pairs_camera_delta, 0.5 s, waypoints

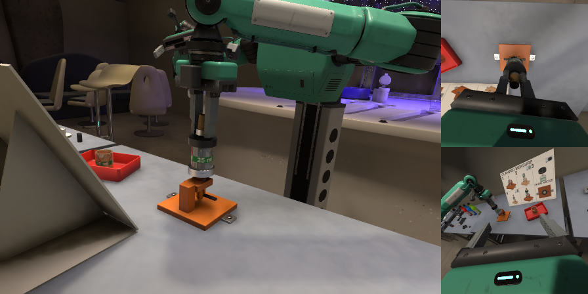R -156 -318 887, -16 59 -79, -94 14 30, 110. L -33 -33 507, -6 95 29, 73 24 -64, 25. Camera 275, 6 -96 -28

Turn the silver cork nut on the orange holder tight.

R: position x=+0 y=+0 z=+0 rotation rx=+0.0 ry=+0.0 rz=+0.1 | L: position x=+1 y=+0 z=-1 rotation rx=-1.7 ry=+24.7 rz=+7.5 grip=-10
